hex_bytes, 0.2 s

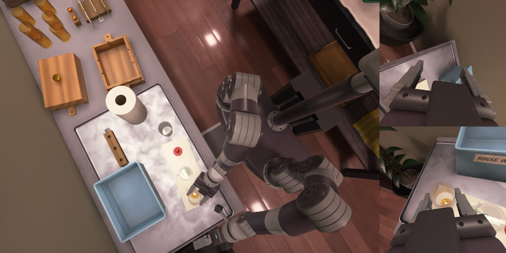R 32 983 -158, -46 64 -62, -80 0 60, 58. L 70 901 -317, -59 65 -49, -77 -64 7, 94. Base. Camera 1123, 1 99 16, 100 -1 0

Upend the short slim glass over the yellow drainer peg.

6D67F28EC7BF7F28407C88037FE801800800800004800800800
